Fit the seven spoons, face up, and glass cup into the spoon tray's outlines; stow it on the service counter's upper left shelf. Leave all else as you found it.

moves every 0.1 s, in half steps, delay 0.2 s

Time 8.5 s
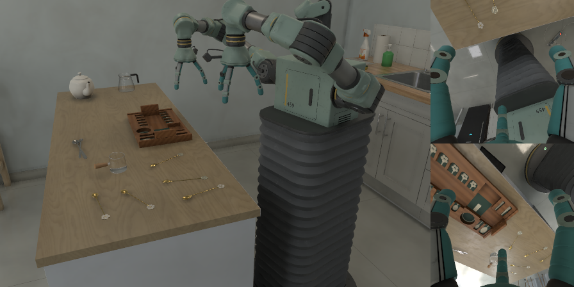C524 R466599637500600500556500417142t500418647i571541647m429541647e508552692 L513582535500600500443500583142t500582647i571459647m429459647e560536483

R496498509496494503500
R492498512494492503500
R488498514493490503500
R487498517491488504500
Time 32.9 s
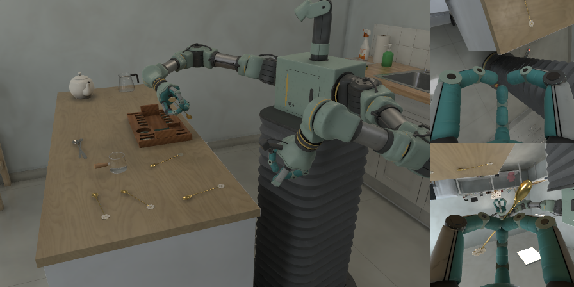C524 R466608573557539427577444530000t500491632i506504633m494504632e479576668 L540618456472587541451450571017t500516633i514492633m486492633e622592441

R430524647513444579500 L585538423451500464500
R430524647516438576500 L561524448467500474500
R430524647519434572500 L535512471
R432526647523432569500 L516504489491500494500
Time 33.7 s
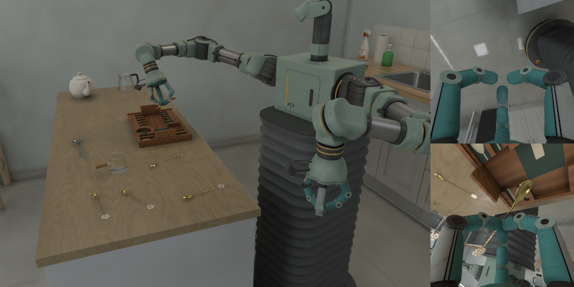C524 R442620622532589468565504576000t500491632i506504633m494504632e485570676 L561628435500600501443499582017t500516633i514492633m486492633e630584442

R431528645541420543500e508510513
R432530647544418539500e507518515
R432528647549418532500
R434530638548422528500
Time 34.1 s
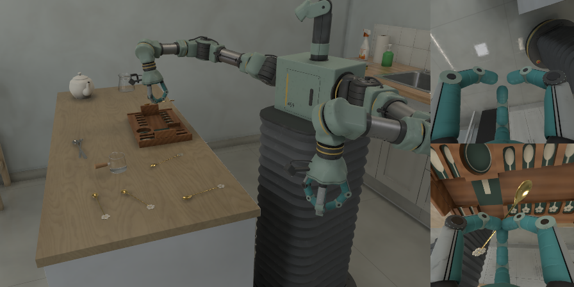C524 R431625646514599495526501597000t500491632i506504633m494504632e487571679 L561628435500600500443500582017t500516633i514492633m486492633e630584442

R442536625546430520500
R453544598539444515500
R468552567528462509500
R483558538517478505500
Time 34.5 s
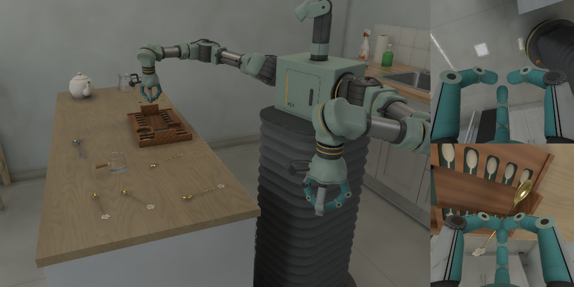C524 R419631670494597522485477596000t500491632i506504633m494504632e489575682 L561628436500600500443500582017t500516633i514492633m486492633e630584442

R495564517
R501560506
R502552502
R504534499
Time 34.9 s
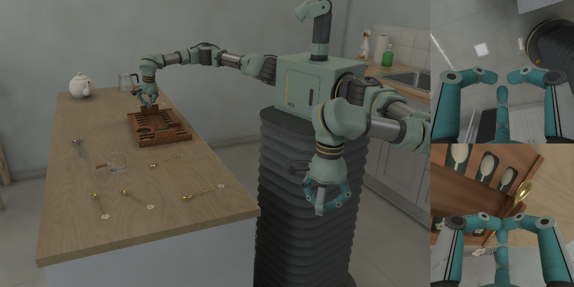C524 R415640679486593533470465589000t500491632i506504633m494504632e490578683 L561628436500600500443500582017t500516633i514492633m486492633e630584442

R504518499
hold
hold
hold
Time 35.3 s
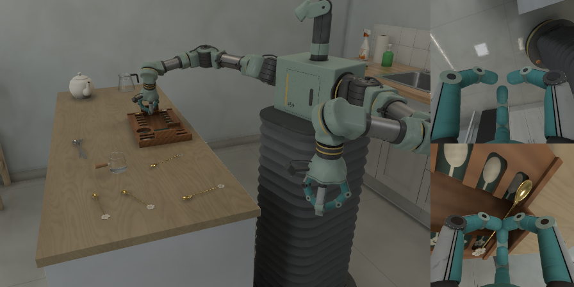C524 R415648680486593533470464588000t500491632i506504633m494504632e489580683 L561628436500600500443500582017t500516633i514492633m486492633e630584442

L502498500
hold
hold
L502500500
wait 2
L502498500
hold
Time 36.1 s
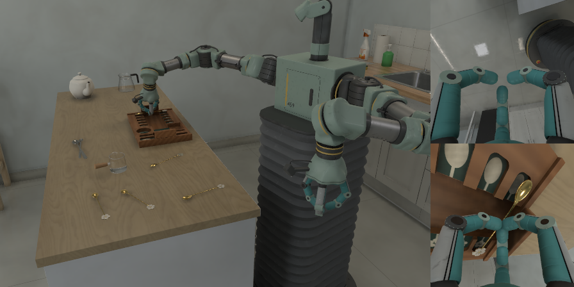C524 R415648680486593533470464588000t500491632i506504633m494504632e489581683 L561628435500600500443500582017t500516633i514492633m486492633e630584442

hold
R502496500500498502500
R502496500501496504500
R502496498501494506500
R502498498501492508500
R502500498501492508500
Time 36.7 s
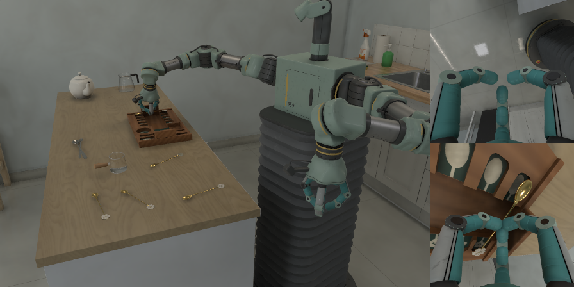C524 R415648679484593533469464588000t500491632i506504633m494504632e490581683 L561628435500600500443500582017t500516633i514492633m486492633e630584442

R502502498
R502506498
R502508500500498502500
R502508500
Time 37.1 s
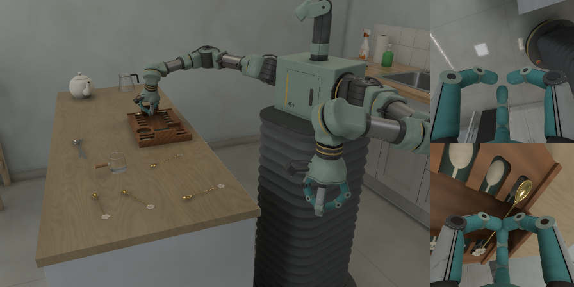C524 R414649679480592533467462586000t500491632i506504633m494504632e491582685 L561628435500600500443500582017t500516633i514492633m486492633e630584442

R502506500
hold
hold
hold
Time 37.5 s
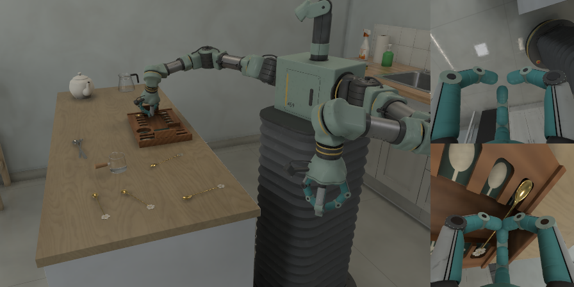C524 R414650679479592533467462586000t500491632i506504633m494504632e491582685 L561628435500600500443500582017t500516633i514492633m486492633e630584442

R504496501
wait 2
Ri497498497m503498497
Rt500500499i500500498m500500498
Rt500496501i504502500m496502500
Rt500495501i506503500m494503501
Rt500495501
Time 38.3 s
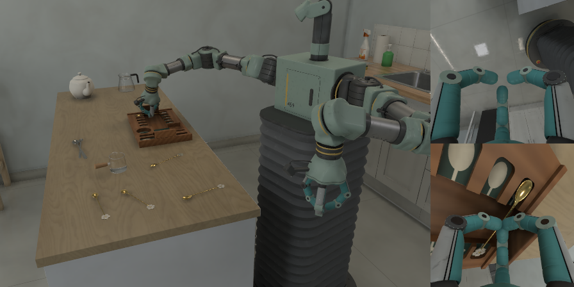C524 R414650679479592533467462586001t500491632i507504632m493504632e491582685 L561628435500600500443500582017t500516633i514492633m486492633e630584442

Rt500498500
hold
Rm498502500
hold
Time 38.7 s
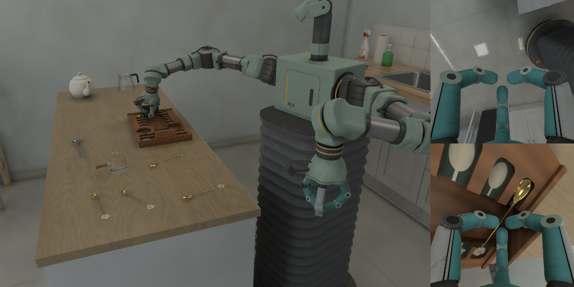C524 R414650679479592533467462586012t500485632i512507632m488506633e491582685 L561628435500600500443500582017t500516633i514492633m486492633e630584442

hold
R502490500
R504482499m499502501
R506470497
R507458495
R508436490t500496500i504502500m496504500
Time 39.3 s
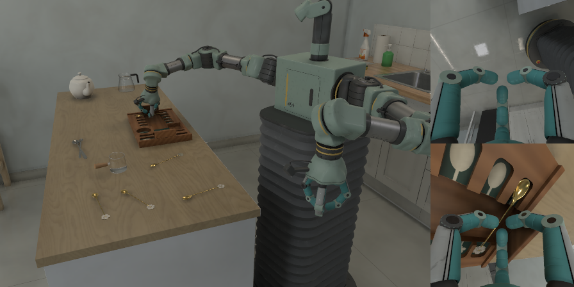C524 R414649679479592533467462586013t500486632i512507632m487507632e491582685 L561628435500600500443500582017t500516633i514492633m486492633e630584442

R511408484m496503500
R521404458498500498500m498501500
R536428418495498497500
R551460381495496493500m500499500
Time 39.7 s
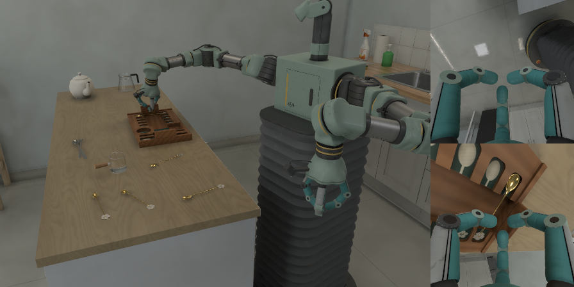C524 R415639677479592533467462586021t500482632i515509632m484510633e492581686 L561628435500600500443500582017t500516633i514492633m486492633e630584442

R561482356495496493500
R565492347492496491500
R567496345493496493500
R569498345490496492500
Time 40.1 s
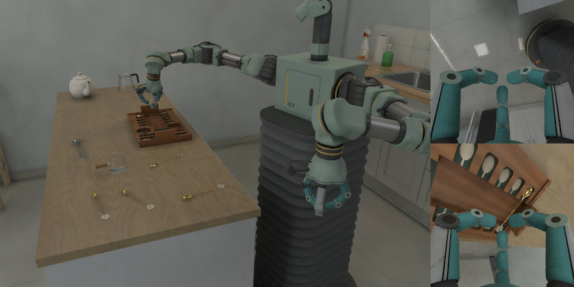C524 R422632658481594530464465587021t500481632i516509632m484510633e491578684 L561628435500600500443500582017t500516633i514492633m486492633e630584442

R569498345492496491500
R569498345490496492500
R567498345491494494500
R567498347491494494500
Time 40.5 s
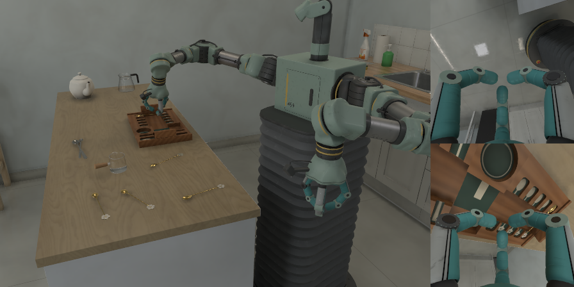C524 R433632633484595525461470587021t500481632i516509632m484509633e485574676 L561628435500600500443500582017t500516633i514492633m486492633e630584442

R567498345491494494500
R567498345490496492500
R567498345490496492500
R567498347492496491500
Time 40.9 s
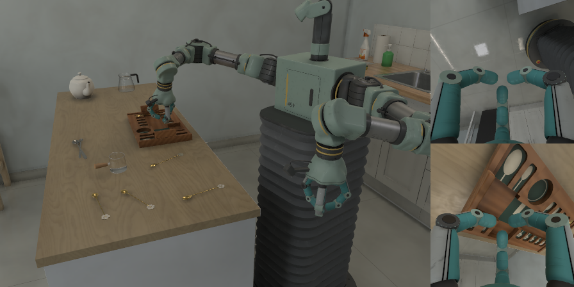C524 R443632607486597520457476587021t500481632i516509632m484509633e477571663 L561628435500600500443500582017t500516633i514492633m486492633e630584442

R567498347493494493500
R567498347491494494500
R567498345491494494500
R567498345491496494500
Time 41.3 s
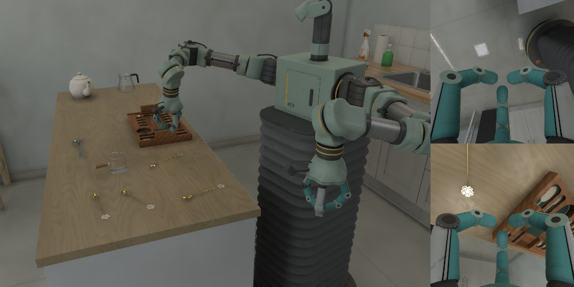C524 R453632582490598516454481587021t500481632i516509632m484509633e470570645 L561628435500600500443500582017t500516633i514492633m486492633e630584442

R567498345491496494500
R565498347491496494500
R565498347491494494500
R565498347489494494500
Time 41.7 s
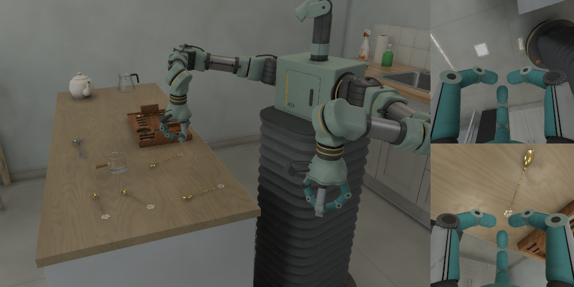C524 R463632556493599511451487586021t500481632i516509632m484509633e467570623 L561628435500600500443500582017t500516633i514492633m486492633e630584442

R567498347489496494500
R565498349491496494500
R563498350491496494500
R560506363491496496500
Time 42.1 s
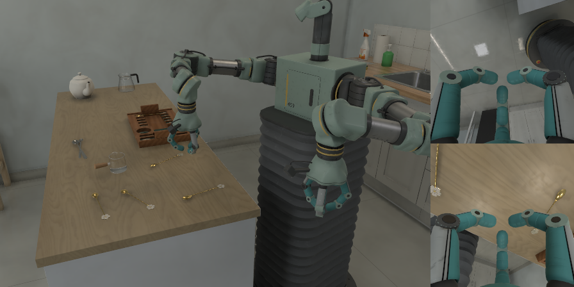C524 R474633530497600506449493586021t500481632i516509632m484509633e470572600 L561628435500600500443500582017t500516633i514492633m486492633e630584442

R551518383491496496500
R537534416
R523552451
R512568479
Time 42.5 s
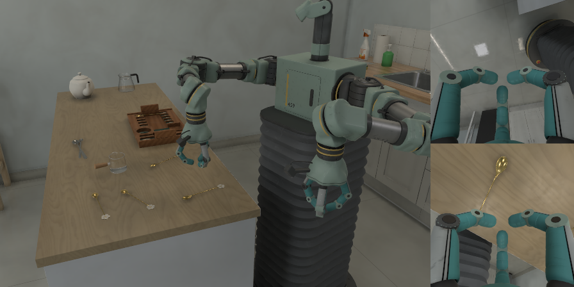C524 R483634507500600502447498585021t500481632i516509632m484509633e478574579 L561628435500600500443499582017t500516633i514492633m486492633e630584442

R505576495
R502574502
R501562504
R501542504
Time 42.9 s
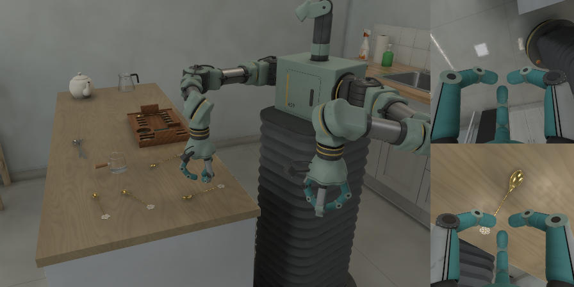C524 R485645503500600501446499584021t500481632i516509632m484509633e480580573 L561628435500600500443500582017t500516633i514492633m486492633e630584442

R501522504
R501508504498498500500
hold
R501498504
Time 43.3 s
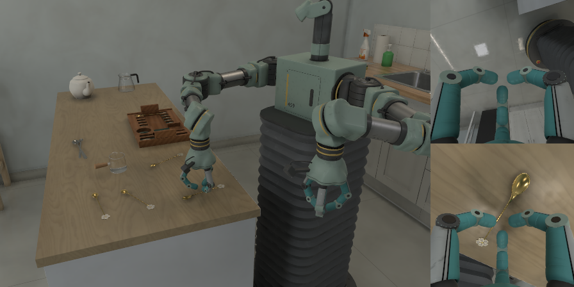C524 R485652502500600501446499584021t500481632i516509632m484509633e480586572 L561628435500600500443499582017t500516633i514492633m486492633e630584442

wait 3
R501496504
hold
hold
R503498506
R507502505
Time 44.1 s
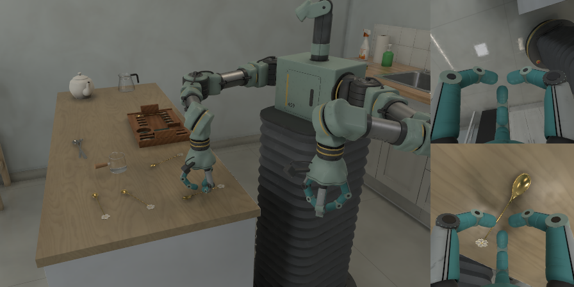C524 R485653502500600500446500584021t500481632i516509632m484509633e480586573 L561628435500600500443499582017t500516633i514492633m486492633e630584442

R509506504
R507512503
R505514503
R503514504
